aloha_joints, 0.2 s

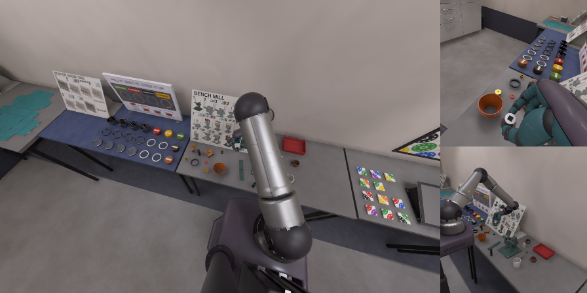R joints -31 65 -34 83 -111 -89 59, 450 190 991, -44 0 -90, -16 98 7, 10, tips 15 29 124, 15 62 126, 6 44 65, -10 42 58, -21 41 52. Torso joints 845. Base. Camera 9 173 1715, 50 13 -85, 26 -97 0
[-0.546, 1.143, -0.600, 1.443, -1.933, -1.552, 1.029, 0.10, 0.015, 0.029, 0.124, 0.015, 0.062, 0.126, 0.006, 0.044, 0.065, -0.010, 0.042, 0.058, -0.021, 0.041, 0.052, 0.845, 0.000, 0.000, 0.000]

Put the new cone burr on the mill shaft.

[-0.486, 1.064, -0.660, 1.477, -2.024, -1.646, 0.990, 0.00, 0.016, 0.036, 0.123, 0.016, 0.055, 0.123, 0.006, 0.044, 0.065, -0.010, 0.041, 0.058, -0.021, 0.041, 0.052, 0.845, 0.000, 0.000, 0.000]
